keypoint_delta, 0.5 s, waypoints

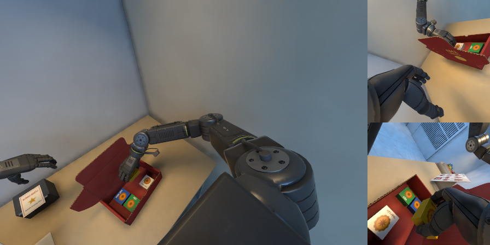R -244 603 254, -21 98 3, -46 -7 -88, 53, tips 13 7 105, 18 73 105, 3 73 106, -11 72 102, -23 69 92. L -514 452 192, -18 97 17, -70 -1 -72, 67, tips 13 1 104, 18 -79 105, 3 -79 105, -11 -80 102, -23 -79 90. Base. Head -42 45. Camera 1524, 0 71 71, 100 0 0

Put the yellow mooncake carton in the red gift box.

R498598531493499487507501512t500522497i500488499m500493499r500497500l500500500 L499500500498501495502501504t501501500i500500500m500500500r500500500l500501500 B500500500 E497501
